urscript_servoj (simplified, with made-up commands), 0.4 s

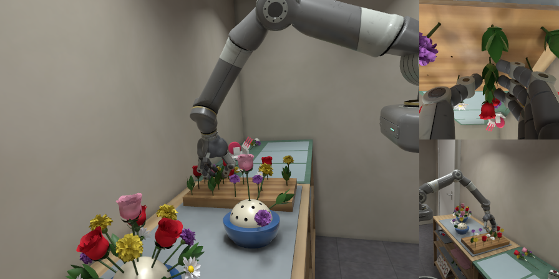R joints -9 58 -24 84 -18 41 -8, 693 -195 112, 4 -42 -91, 100 0 5, 27, tips 0 -24 174, 30 20 177, 0 26 178, -30 21 177. Torso joints 865. Base. Camera 321 837 426, 35 -92 -16, -94 -34 -9
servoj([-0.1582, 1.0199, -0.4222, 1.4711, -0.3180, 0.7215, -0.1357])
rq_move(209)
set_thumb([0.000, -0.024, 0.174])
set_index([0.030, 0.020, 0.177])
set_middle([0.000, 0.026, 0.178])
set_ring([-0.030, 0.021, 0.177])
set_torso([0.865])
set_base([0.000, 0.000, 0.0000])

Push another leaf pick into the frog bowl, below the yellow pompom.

servoj([-0.1612, 0.9873, -0.4262, 1.4800, -0.3273, 0.7467, -0.1531])
rq_move(237)
set_thumb([0.000, -0.017, 0.172])
set_index([0.030, 0.017, 0.177])
set_middle([0.000, 0.016, 0.176])
set_ring([-0.030, 0.018, 0.176])
set_base([0.000, 0.000, 0.0001])
